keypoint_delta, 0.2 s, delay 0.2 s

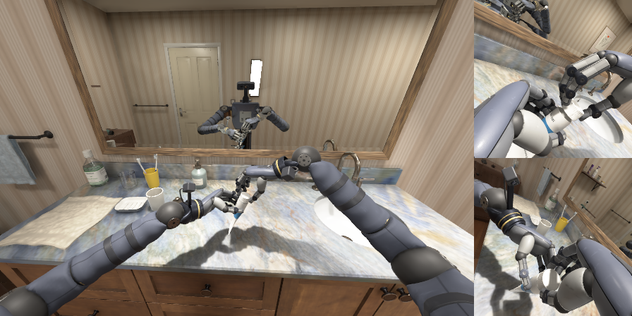R 29 329 428, -34 94 -1, -82 -29 50, 28, tips 15 24 125, 21 68 125, 4 67 125, -12 62 122, -28 64 109. L 11 371 429, 94 34 -5, -8 7 -99, 28, tips 15 -25 124, 19 -67 126, 4 -68 125, -12 -68 122, -28 -65 110. Camera 1432, 0 41 91, 100 0 0

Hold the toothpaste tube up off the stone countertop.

R501501498466489496528511512t501513497i499491498m500497499l500501500 L500499500501498514498500485t502469489i500522493m500508497r501504499l500500500
